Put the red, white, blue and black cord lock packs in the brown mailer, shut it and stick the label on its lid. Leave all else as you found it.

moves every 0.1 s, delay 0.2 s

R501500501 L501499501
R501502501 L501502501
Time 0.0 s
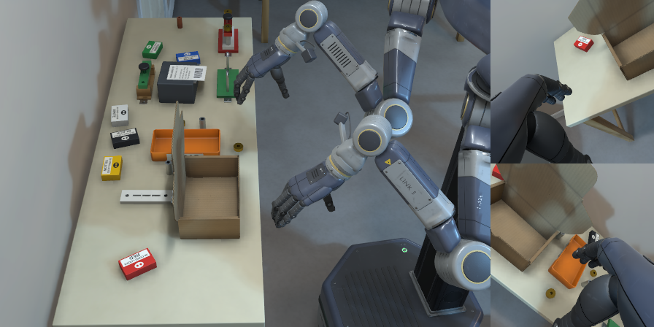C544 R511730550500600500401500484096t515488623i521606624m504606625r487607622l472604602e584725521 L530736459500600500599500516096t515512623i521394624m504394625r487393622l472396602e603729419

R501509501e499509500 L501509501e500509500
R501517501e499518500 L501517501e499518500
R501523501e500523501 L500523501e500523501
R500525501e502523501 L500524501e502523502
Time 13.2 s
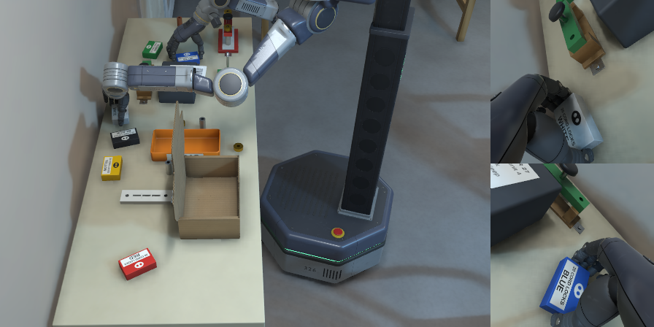C544 R453780670500600500403500478070t515505624i521590625m504590625r487589622l473583611e543765698 L408780597485599498514500401071t516494624i521407627m504409625r488410621l472409609e491733564

R504469499 L503471501
R513465497499502503500 L504465499
R523463494499503505500 L506462498e498484491
R531463491499504506500 L511457498e500483488
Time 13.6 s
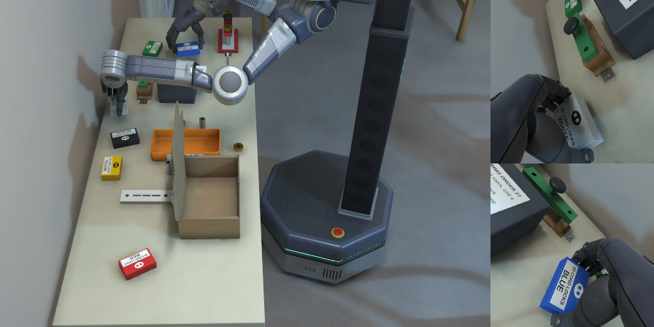C544 R455767669498600499402498479070t515505624i521590625m504590625r487589622l473583611e540763697 L408768597485599498514500401071t516494624i521407627m504409625r488410621l472409609e491729562

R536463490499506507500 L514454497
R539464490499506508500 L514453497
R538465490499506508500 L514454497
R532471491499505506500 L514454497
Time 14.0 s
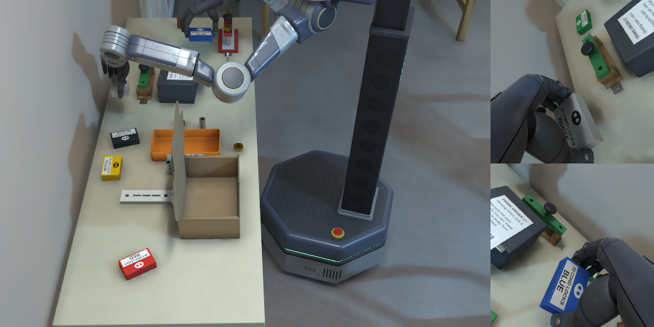C544 R469751665487599498402486487070t515505624i521590625m504590625r487589622l473583611e543764695 L413749595484599498514500401071t516494624i521407627m504409625r488410621l472409609e492722556

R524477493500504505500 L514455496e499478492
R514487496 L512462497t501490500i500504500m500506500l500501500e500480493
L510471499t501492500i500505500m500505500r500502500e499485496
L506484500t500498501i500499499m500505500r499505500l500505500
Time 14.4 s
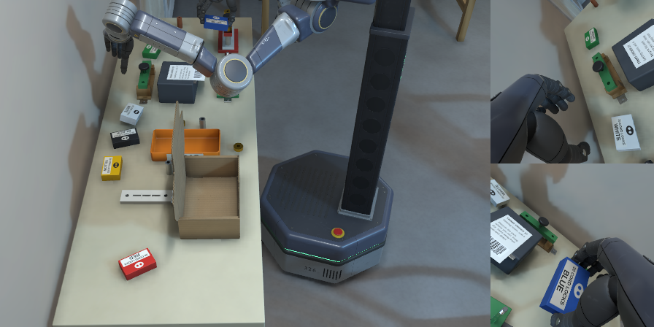C544 R479741662479598499403479493070t515505624i521590625m504590625r487589622l473584611e542764692 L418730593484599498514500401057t515484624i521408627m504416625r488413621l472410609e492714553

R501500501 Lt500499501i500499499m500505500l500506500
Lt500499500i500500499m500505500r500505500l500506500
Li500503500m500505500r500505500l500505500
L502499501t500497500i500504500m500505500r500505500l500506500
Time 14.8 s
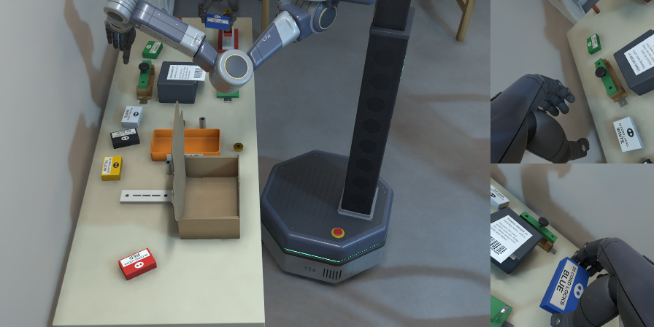C544 R479741662479598499402479492070t515505624i521590625m504590625r487589622l473584611e542764692 L420726593485599498514500401051t515481625i521409626m504421625r487417621l472416609e492712552

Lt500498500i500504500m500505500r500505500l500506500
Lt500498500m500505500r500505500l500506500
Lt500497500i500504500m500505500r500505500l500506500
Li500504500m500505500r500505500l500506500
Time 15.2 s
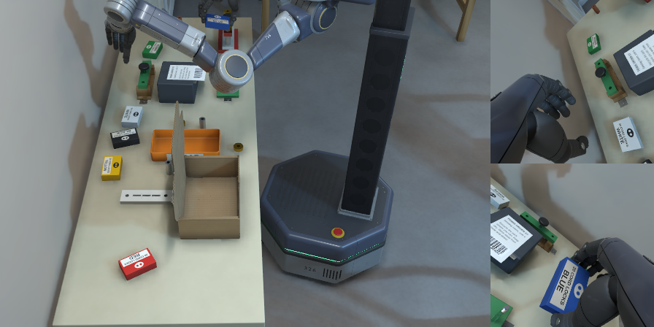C544 R479741662479598499402479492070t515505624i521590625m504590625r487589622l473584611e542764692 L420726593485599498514500401042t515478624i521414626m504428625r487423622l472423609e492712552

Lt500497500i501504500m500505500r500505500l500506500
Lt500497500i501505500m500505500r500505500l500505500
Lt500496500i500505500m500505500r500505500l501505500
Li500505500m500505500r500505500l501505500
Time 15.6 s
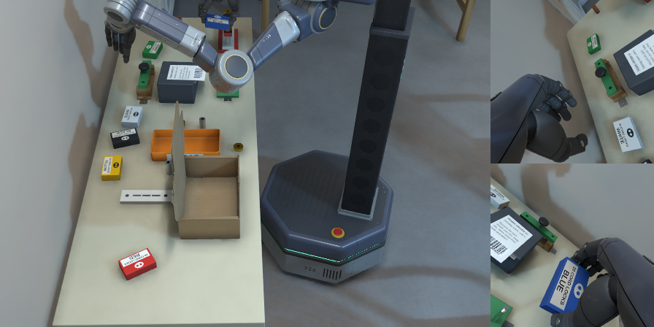C544 R479741662479598499402479492070t515505624i521590625m504590625r487589622l473584611e542764692 L420726593485599498514500401033t515474624i521419626m504434625r487430622l472431609e492712552

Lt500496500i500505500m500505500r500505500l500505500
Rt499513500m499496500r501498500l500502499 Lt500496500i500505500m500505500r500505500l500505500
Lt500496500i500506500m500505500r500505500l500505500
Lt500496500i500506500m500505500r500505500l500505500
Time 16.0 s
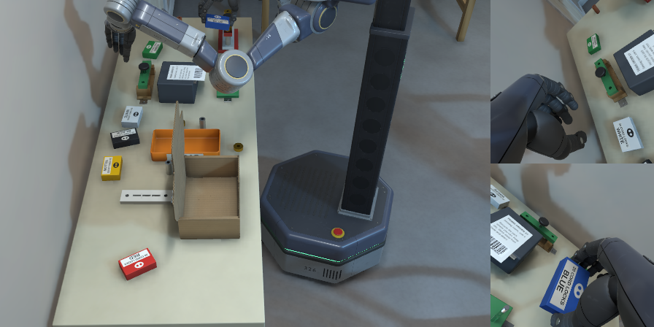C544 R479741662479598499402479492070t515505624i521590625m504590625r487589622l473584611e542764692 L420726593485599498514500401022t515470624i521426626m504441625r487436622l472437609e492712552

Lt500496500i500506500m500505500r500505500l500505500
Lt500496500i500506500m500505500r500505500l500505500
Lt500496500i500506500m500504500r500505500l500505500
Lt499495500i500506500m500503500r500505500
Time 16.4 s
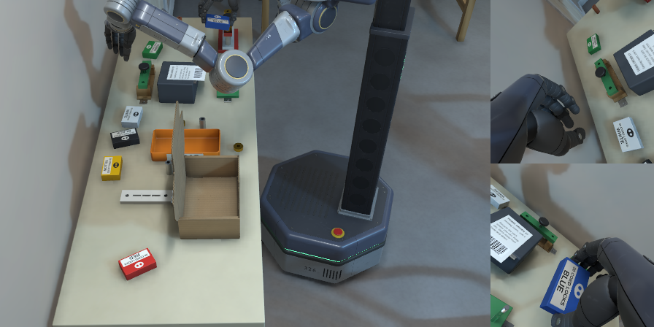C544 R479741662479598499402479492070t514505624i521589625m503590625r488589622l473583611e542764692 L420726593485599498514500401010t516465624i521433626m504447626r487443622l472443609e492712552

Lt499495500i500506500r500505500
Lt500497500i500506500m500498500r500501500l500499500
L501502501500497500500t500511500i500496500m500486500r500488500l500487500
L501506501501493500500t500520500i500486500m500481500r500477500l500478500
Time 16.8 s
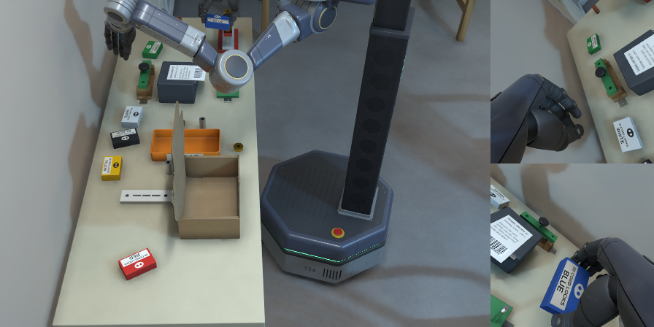C544 R479741662479598499402479492070t514505624i521589625m503590625r488589622l473583611e542764692 L420726593485599498514500401001t515460625i521439626m504449626r487448622l472447609e492712552

L501511501501489499500t500527500i500477500m500473500r500474500l499476501
L500515502501485499500t500528500i500474500m500474500r500474500l499475500
L499517502502483499500t500522499i500480499m500480500l500482499
L499518502502482499500m500486499r500487500l502490498
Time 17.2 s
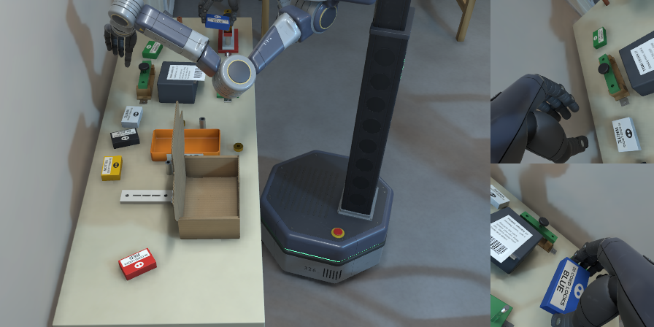C544 R479741662479598499402479492070t514505624i521589625m503590625r488589622l473583611e542764692 L419731594486599497529501404051t515486625i521419626m504421626r487420622l471419610e495717551

L500518502501483498500l502494498
Rt501514500i500493501l499503498 L500517503501483498500t500502500m500496500e509511497
L500517503502483499500
L500517502502483499500
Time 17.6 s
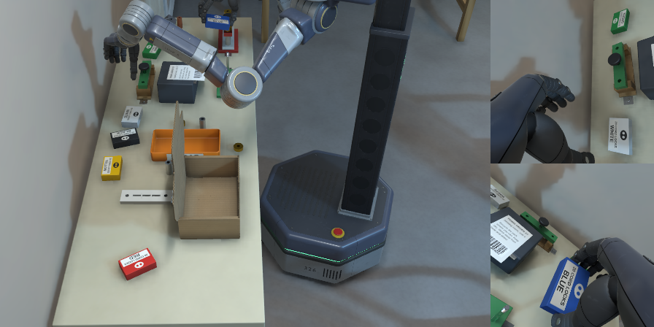C544 R479741662479598499402479492070t514505624i521589625m503590625r488589622l473583611e542764692 L419738594490599496551502414076t515499624i521408625m504408625r487408622l472407608e498723550

L499518502501483499500
L499518502501483499500
L500517502502483499500
L500517502502483499500
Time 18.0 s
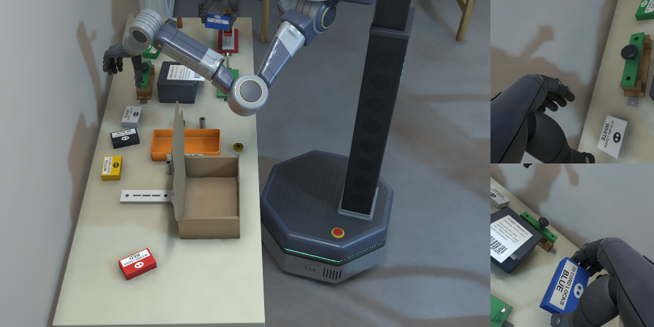C544 R479741662479598499402479492070t515505624i521590626m503590626r488589622l473582611e542764692 L418748595493600496574502432077t515499624i521408625m504407625r487407622l473407608e503730550

L500518502501483499500
L499517502501483499500e503508503
L499517502501482499500e503507503
L499517502502482499500
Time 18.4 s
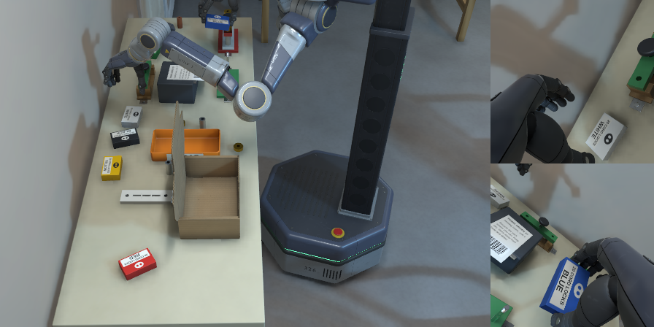C544 R479741662479598499402479492070t515505624i521590626m503590626r488589622l473582611e542764692 L417756596496600497589502454077t515499624i521408625m504407625r487407622l473407608e505735551

L500518502502483498500
L500518502501483498500
L500516502501485499500
L500512502501488499500
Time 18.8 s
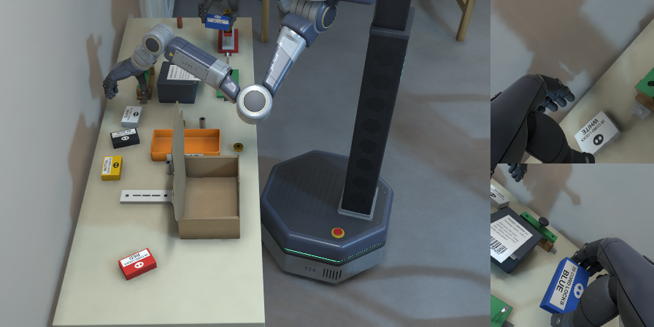C544 R479741662479598499402479492070t515505624i521590626m503590626r488589622l473583611e542764692 L417764596499600499598501479077t515499624i521408625m504407625r487407622l473407608e506740554

L500507501501492500500
L501502500
hold
hold
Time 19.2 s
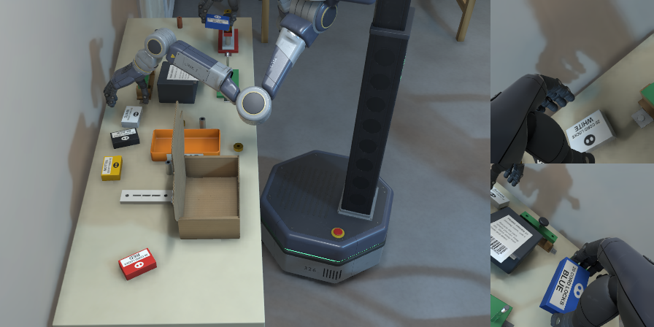C544 R479741662479598499402479492070t515505624i521590626m503590626r488589622l473583611e542764692 L416768596500600500600501492077t515499624i521408625m504407625r487407622l473407608e507742556

L501501501t500499500i500502500m500501500l500501500
L501512500t500494500i500507500m500505500r500504500l500505502
L501523500500499499500l500505501e505507502
L501525500t500495500i500507500m500505500l499504500
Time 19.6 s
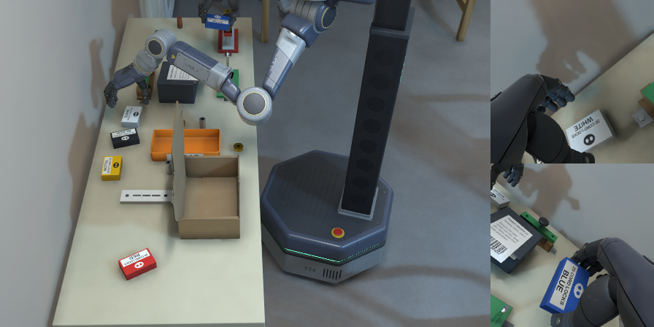C544 R479741662479598499402479492070t515505624i521590626m503590626r488589622l473583611e542764692 L416770596500600500600500492074t515498624i521410625m504408625r487408622l473410609e507743556

L501522499t500495500i500506500m500505500r500504500l500503500
L501515499t500495500i500506500m500505500r500504500l500504500
L501508501t500495500i500506500m500505500r500504500l500505500
L501503501499500501500t500495500i500505500m500505500r500504500
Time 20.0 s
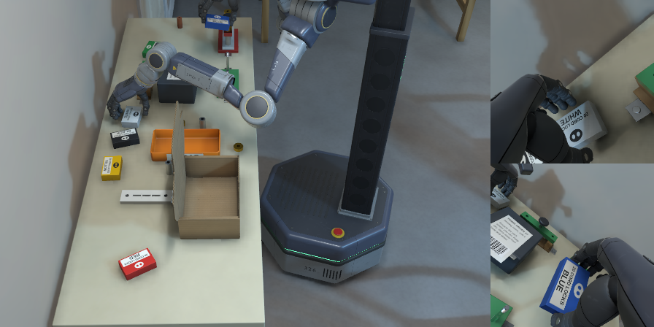C544 R479741662479598499402479492070t515505624i521590626m503590626r488589622l473583611e542764692 L416780596501600501600499493060t515491624i521419625m504415625r487413622l473415609e510747558

Lt500496500i500505500m500505500r500505500l500504500
Lt500496500i500505500m500505500r500505500l500505500
Lt500496500i500504500m500505500r500505500l500505500
Lt500496500i500501500m500505500r500505500l500504500
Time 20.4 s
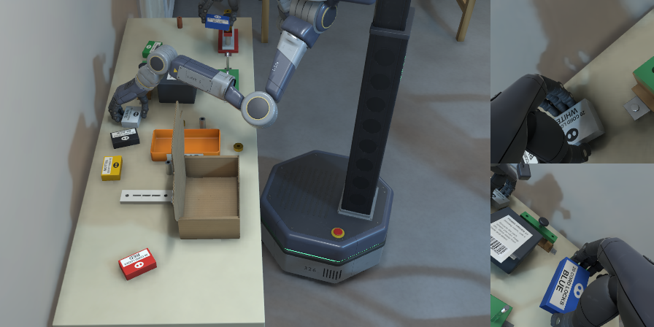C544 R479741662479598499402479492070t515505624i521590626m503590626r488589622l473583611e542764692 L416781596500600500600500493050t515487624i521424625m504420626r487418622l473420609e510747558

Lt500501500i500499500m500505500r500505500l500505500
Lm500505500r500506499l500505500
Lt500497500i500502500m500501500r500507499l500503500
Lt501490499i500504500m500500499
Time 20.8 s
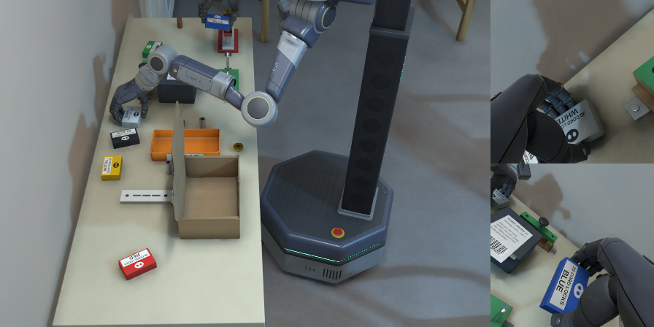C544 R479741662479598499402479492070t515505624i521590626m503590626r488589622l473583611e542764692 L416781596500600500600500493047t515487624i521425625m504426626r487425622l472427609e510747558

Lt501485498i500506499m500500499r500501500
Lm500502499
Lt499487498i500507499m500504499r500502500l500501500
L501497500
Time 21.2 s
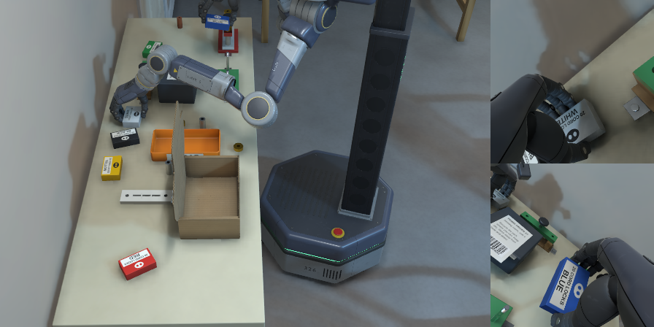C544 R479741662479598499402479492070t515505624i521590626m503590626r488589622l473584611e542764692 L416781596500600500600500493044t516484624i521425625m504425625r487426622l472428609e510747558

L501491500
L501483500r501503499
L501475500
L501469498
